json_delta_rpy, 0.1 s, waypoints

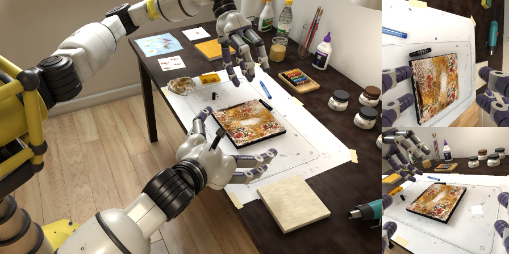R 603 536 889, -9 94 -32, 98 3 -21, 198, tips 29 -112 235, 29 112 235, -29 112 235, -29 -111 234. L 469 853 899, 67 -27 -69, 57 -41 71, 123, tips 29 74 235, 29 -74 235, -29 -74 235, -29 74 235. Camera 921 -57 1551, -46 57 -68, 78 62 -1

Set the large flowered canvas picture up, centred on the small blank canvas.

{"right": {"position": {"x": -1.3, "y": 24.4, "z": -17.4}, "rotation": {"roll": -1.1, "pitch": 1.6, "yaw": -2.0}, "thumb": {"thumb_x": 0.0, "thumb_y": -0.5, "thumb_z": 0.6}, "index": {"index_x": 0.0, "index_y": 0.1, "index_z": 0.2}, "middle": {"middle_x": 0.0, "middle_y": 0.1, "middle_z": 0.2}, "ring": {"ring_x": 0.0, "ring_y": 0.1, "ring_z": 0.6}}, "left": {"position": {"x": 11.4, "y": -0.4, "z": -24.2}, "rotation": {"roll": -5.0, "pitch": 3.4, "yaw": 0.6}, "grip": 0.62, "thumb": {"thumb_x": 0.0, "thumb_y": -0.2, "thumb_z": 0.0}, "index": {"index_x": 0.0, "index_y": -0.4, "index_z": 0.0}, "middle": {"middle_x": 0.0, "middle_y": -0.4, "middle_z": 0.0}, "ring": {"ring_x": 0.0, "ring_y": 0.4, "ring_z": 0.0}}}
